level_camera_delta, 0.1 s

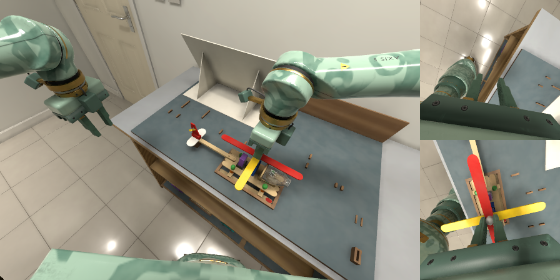R 134 358 242, 0 100 0, 60 0 80, 15. L -303 329 307, 0 100 0, 38 0 92, 33. Base. Camera 514, 0 79 62, 100 0 0

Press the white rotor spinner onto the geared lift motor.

R500501500500500500485 L500499499
